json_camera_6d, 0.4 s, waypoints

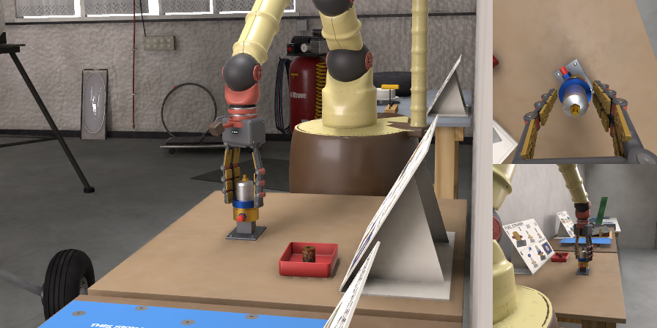R -2 73 1844, 3 98 20, -72 -12 69, 68. Camera 527, -3 -98 -20
{"arm": {"position": [-0.002, 0.073, 1.844], "rotation": [-0.696, 0.161, -0.700, -0.718, -0.115, 0.687], "gripper": 0.068}}

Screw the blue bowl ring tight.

{"arm": {"position": [-0.002, 0.073, 1.843], "rotation": [-0.698, 0.161, -0.698, -0.716, -0.114, 0.689], "gripper": 0.046}}
